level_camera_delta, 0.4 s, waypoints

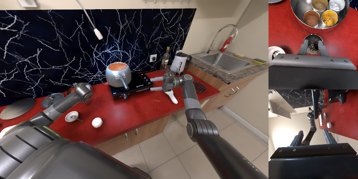R 116 366 437, -99 12 -4, 12 99 -3, 65. L -400 559 478, -41 82 40, 71 1 71, 33. Camera 1417, 0 68 73, 100 0 0

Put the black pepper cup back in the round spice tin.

R500500500 L451435523493490507512
